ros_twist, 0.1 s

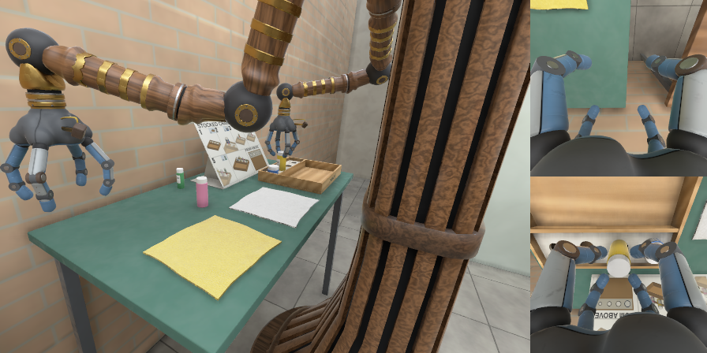R 446 -431 122, 0 0 -100, 71 71 0, 63, tips 0 -41 178, 42 0 179, 0 41 178, -42 0 179. L 580 419 161, 0 0 -100, -70 71 0, 130, tips 0 75 179, 74 0 179, 0 -75 179, -74 0 179. Base. Camera -61 654 378, 46 -83 -31, -87 -49 4

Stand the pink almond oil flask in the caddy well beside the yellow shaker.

right_twist: {linear: {x: -0.001, y: 0.005, z: 0.035}, angular: {x: 0.00, y: 0.00, z: 0.00}}
right_gripper: {position: 0.064}
right_thumb: {thumb_x: 0.000, thumb_y: 0.000, thumb_z: 0.000}
right_index: {index_x: 0.000, index_y: 0.000, index_z: 0.000}
right_middle: {middle_x: 0.000, middle_y: 0.000, middle_z: 0.000}
right_ring: {ring_x: 0.000, ring_y: 0.000, ring_z: 0.000}
left_twist: {linear: {x: 0.000, y: 0.000, z: 0.000}, angular: {x: 0.00, y: 0.00, z: 0.00}}
left_gripper: {position: 0.130}
left_thumb: {thumb_x: 0.000, thumb_y: 0.000, thumb_z: 0.000}
left_index: {index_x: 0.000, index_y: 0.000, index_z: 0.000}
left_middle: {middle_x: 0.000, middle_y: 0.000, middle_z: 0.000}
left_ring: {ring_x: 0.000, ring_y: 0.000, ring_z: 0.000}
cmd_vel: {linear: {x: 0.000, y: 0.000}, angular: {z: 0.00}}
